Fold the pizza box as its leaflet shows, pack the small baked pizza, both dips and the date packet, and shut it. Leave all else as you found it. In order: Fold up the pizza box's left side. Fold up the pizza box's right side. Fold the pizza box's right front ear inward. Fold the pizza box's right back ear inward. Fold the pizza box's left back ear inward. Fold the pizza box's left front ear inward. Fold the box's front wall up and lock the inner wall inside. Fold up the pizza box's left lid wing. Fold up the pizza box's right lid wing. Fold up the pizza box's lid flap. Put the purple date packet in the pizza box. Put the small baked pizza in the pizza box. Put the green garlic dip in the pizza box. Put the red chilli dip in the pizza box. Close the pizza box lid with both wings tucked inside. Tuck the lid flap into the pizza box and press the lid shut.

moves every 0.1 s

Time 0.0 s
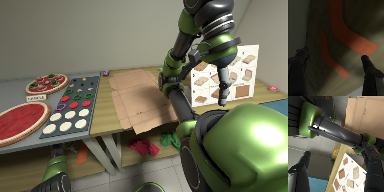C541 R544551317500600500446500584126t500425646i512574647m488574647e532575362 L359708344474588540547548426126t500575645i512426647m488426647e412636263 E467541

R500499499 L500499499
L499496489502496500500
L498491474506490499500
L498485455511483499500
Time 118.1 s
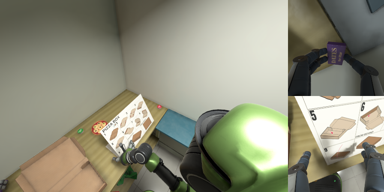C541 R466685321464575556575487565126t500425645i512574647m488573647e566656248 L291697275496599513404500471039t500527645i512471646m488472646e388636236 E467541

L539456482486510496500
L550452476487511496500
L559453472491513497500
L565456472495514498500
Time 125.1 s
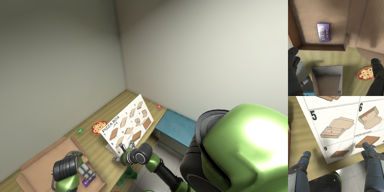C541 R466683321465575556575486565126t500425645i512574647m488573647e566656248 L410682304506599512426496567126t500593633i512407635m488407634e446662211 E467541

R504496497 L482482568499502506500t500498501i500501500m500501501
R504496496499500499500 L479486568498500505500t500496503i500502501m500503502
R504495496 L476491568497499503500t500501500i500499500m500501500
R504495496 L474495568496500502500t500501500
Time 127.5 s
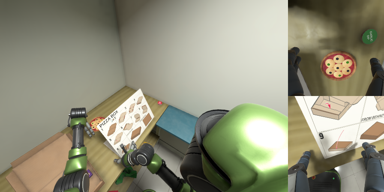C541 R469681318467576555575485565126t500425645i512574647m488573647e568654247 L390678361499600500428500569126t500592635i512409636m488409636e428638267 E467541

R500503499
hold
hold
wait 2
L506501509500500499500
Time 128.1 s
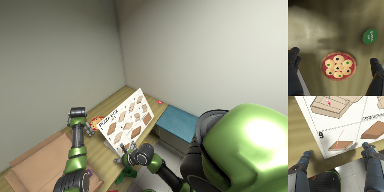C541 R469680318467576555575485565126t500425645i512574647m488573647e568655247 L390678361499600500428499569126t500592635i512409636m488409636e428639268 E467541

L512501521
L519501533501500498500
L522502538
L521503536500500499500
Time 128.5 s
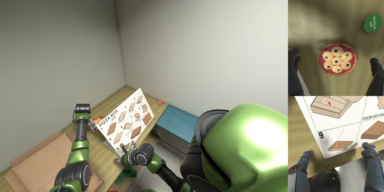C541 R469680318467576555575485565126t500425645i512574647m488573647e568655247 L395678370501600500428501569126t500592635i512409636m488409636e429633275 E467541

L518503530499500499500
L511502518
hold
L501500501
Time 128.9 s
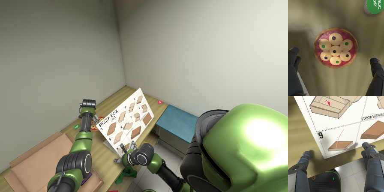C541 R469680317467576555575485565126t500425645i512574647m488573647e567655247 L400679378502600499428502569126t500592635i512409636m488409636e430625282 E467541

hold
hold
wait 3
L499499498
hold
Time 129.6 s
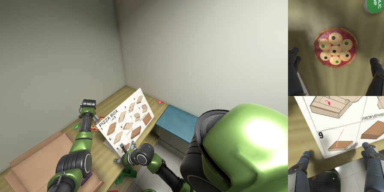C541 R469680318467576555575485565126t500425645i512574647m488573647e568655247 L400680378502600499428502569126t500592635i512409636m488409636e430625282 E467541

hold
hold
L502510499t500501499i500499499m500499499
L504520499
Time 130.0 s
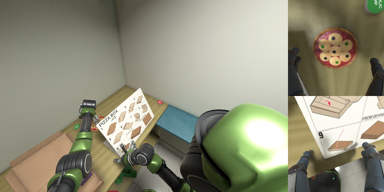C541 R469680318467576555575485565126t500425645i512574647m488573647e568655247 L400681378502600499428502569126t500593634i512408635m488408635e430625282 E467541

L504527499
L503526499
L501521499
L501515499
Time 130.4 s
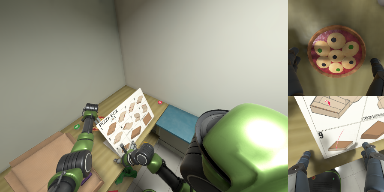C541 R469680318467576555575485565126t500425645i512574647m488573647e568655247 L401690378502600499428502569126t500593634i512408635m488408635e431624282 E467541

hold
hold
L500500499
Lt500495504i500503502m500504503
Lt500487509i500511508m500512508
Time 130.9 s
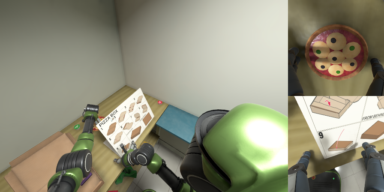C541 R469680318467576555575485565126t500425645i512574647m488573647e568655247 L401692378502600499428502569126t500592634i512408635m488408635e431624283 E467541

Lt500487509m500513509
Lt500487508i500513508m500512508
Lt500487506i500514506m500511506
Lt500496502i500502501m500501500
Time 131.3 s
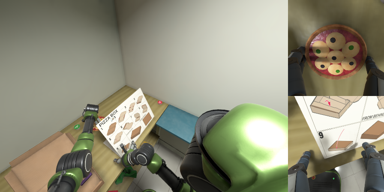C541 R469680318467576555575485565126t500425645i512574647m488573647e567655247 L400691379501600500428501569126t500582642i512419643m488419643e430624283 E467541

Lt500494503i500503501m500503501
L500501498t500490504i500505502m500505502
Lm500506502
Lt500489504i500507503m500508503
hold
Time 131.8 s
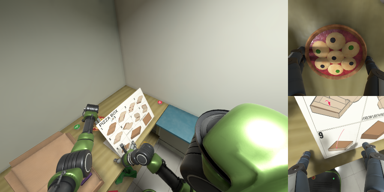C541 R469680318467576555575485565126t500425645i512574647m488573647e567655247 L400691379501600500428501569126t500581642i512419643m488420643e431624283 E467541

Li500508503
hold
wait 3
L501499498
L501497498
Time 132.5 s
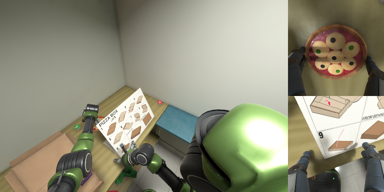C541 R469680318467576555575485565126t500425645i512574647m488573647e567655247 L401691379501600499428501569126t500581641i512420643m488420643e431624283 E467541

L500495498
L500492498
L500489498
L500486498
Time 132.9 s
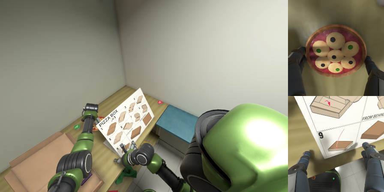C541 R469680318467576555575485565126t500425645i512574647m488573647e568655247 L401689378502600499428502569126t500580642i512420643m488420643e431624282 E467541

L500482499
L500481499
L500485499
hold
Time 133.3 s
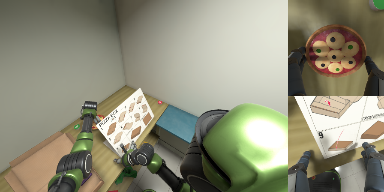C541 R469680318467576555575485565126t500425645i512574647m488573647e568655247 L401683378502600499428502569126t500580642i512420643m488420643e431625282 E467541

hold
hold
L496486492
L493472485501501501500
